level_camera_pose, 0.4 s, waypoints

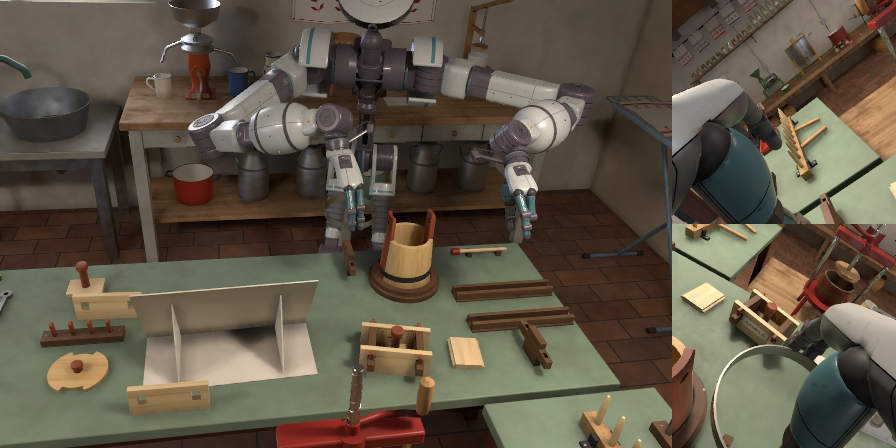R 89 854 1426, 9 99 4, 16 2 -99, 119, tips 22 -26 145, 30 137 150, 6 136 151. L 510 803 1288, 9 91 -40, -6 41 91, 55, tips 22 -6 153, 21 -109 155, 9 -54 93. Base. Camera 1121, 3 54 84, 100 -5 0
R522714607509599504516502401119t500500500i500500500m500500500 L627701572509591460494541591055t500500500i500500500m500500500 B500500500

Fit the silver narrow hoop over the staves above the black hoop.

R546708611509599504516502401119t497508502i499484505m500492501
